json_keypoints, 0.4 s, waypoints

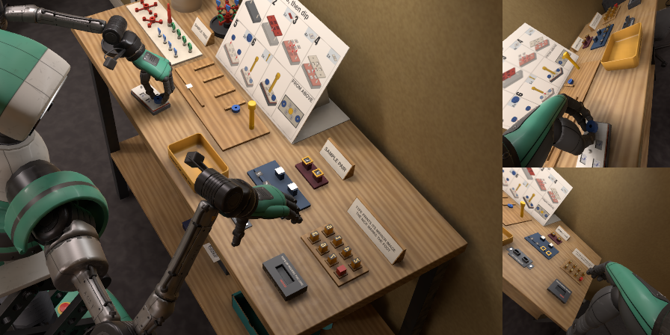R 364 -472 262, 0 0 -100, 100 0 0, 96, tips 15 -12 123, 21 106 124, 4 106 125, -13 107 122, -28 104 102. L 518 173 40, 0 0 -100, -65 76 1, 11, tips 15 -31 124, 24 -63 126, 6 -52 124, -10 -43 56, -22 -42 51. Base. Camera -129 -1064 1292, 41 52 -75, 79 -61 1
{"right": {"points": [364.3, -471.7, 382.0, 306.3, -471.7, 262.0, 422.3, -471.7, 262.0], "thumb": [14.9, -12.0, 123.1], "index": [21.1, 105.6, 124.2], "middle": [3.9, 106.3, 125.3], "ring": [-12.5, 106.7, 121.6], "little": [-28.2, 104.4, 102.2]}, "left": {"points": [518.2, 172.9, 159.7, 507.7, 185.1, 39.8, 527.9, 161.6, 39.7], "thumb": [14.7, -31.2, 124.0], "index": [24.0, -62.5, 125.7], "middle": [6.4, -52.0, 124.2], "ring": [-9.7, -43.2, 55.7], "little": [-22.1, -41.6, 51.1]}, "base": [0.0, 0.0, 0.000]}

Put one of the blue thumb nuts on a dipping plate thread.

{"right": {"points": [365.0, -471.8, 381.5, 306.9, -471.8, 261.6, 422.9, -471.8, 261.5]}, "left": {"points": [519.2, 170.4, 153.9, 517.6, 187.8, 34.2, 519.0, 156.2, 33.7], "thumb": [14.8, -32.2, 124.0], "index": [24.0, -63.7, 125.9], "middle": [6.8, -53.0, 124.9], "ring": [-9.9, -42.7, 55.8], "little": [-21.5, -40.8, 51.3]}, "base": [0.0, -0.1, 0.000]}
